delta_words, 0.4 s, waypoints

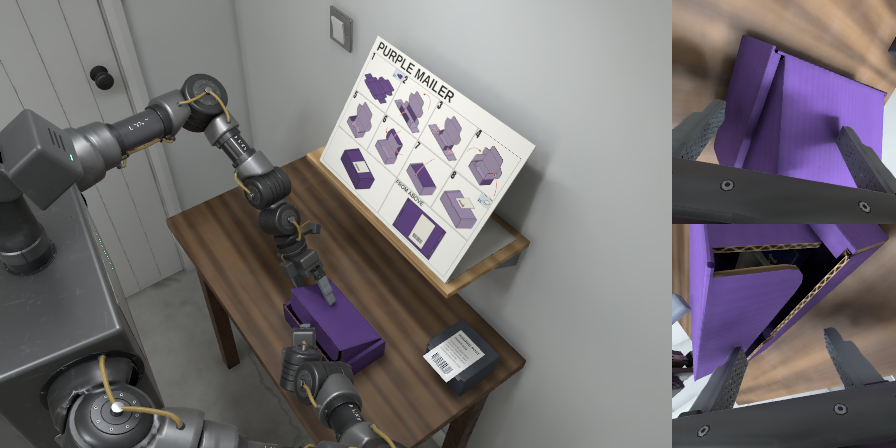R -67 1142 659, 0 75 67, 1 67 -75, 75. L -48 1135 796, 38 84 -39, 59 -54 -60, 109. Base. Camera 1212, 0 74 67, 100 0 0

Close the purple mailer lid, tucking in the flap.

R left 2 down 11 near 2 tipaway 0 open 1 L left 4 down 7 near 2 tipaway 2 cw 1 tipleft 1 close 1 B500500500
